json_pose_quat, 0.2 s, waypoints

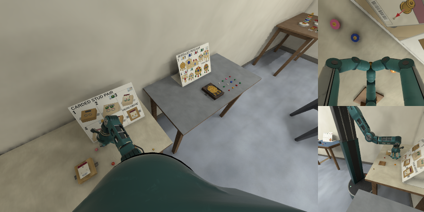R 446 264 41, 7 6 -100, 51 -86 -1, 5, tips 0 -12 136, 9 5 136, -8 5 136. Base. Camera 103 -12 852, 58 -10 -81, -17 -99 0
{"arm": {"position": [0.446, 0.264, 0.041], "rotation": [0.018, -0.964, -0.261, -0.041], "gripper": 0.005, "thumb": [0.000, -0.012, 0.136], "index": [0.009, 0.005, 0.136], "middle": [-0.008, 0.005, 0.136]}, "base": [0.000, 0.000, 0.000]}

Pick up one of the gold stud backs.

{"arm": {"position": [0.432, 0.276, 0.066], "rotation": [0.042, -0.947, -0.302, -0.104], "gripper": 0.000, "thumb": [0.000, -0.009, 0.134], "index": [0.006, 0.004, 0.133], "middle": [-0.004, 0.003, 0.133]}}
